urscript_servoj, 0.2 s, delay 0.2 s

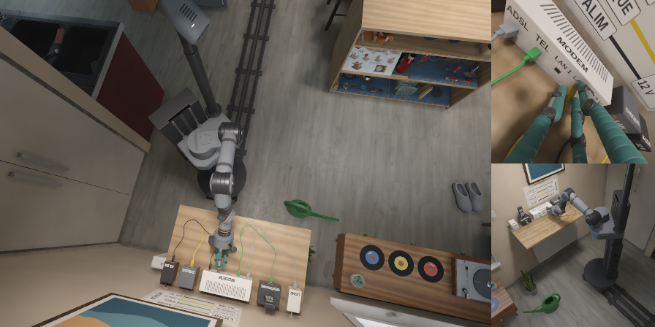R joints -57 102 60 100 22 -46 98, 569 -336 46, 53 -68 -51, 32 -40 86, 26. Torso joints 861. Base. Camera 567 -62 1368, -23 13 -96, 66 75 -6
servoj([-0.9965, 1.7820, 1.0392, 1.7522, 0.3757, -0.8002, 1.7090])
rq_move(203)
set_torso([0.861])
set_base([0.000, 0.000, 0.0000])

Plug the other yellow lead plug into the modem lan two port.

servoj([-1.0134, 1.7924, 0.9990, 1.7840, 0.3845, -0.7910, 1.7003])
set_base([0.000, 0.000, -0.0001])
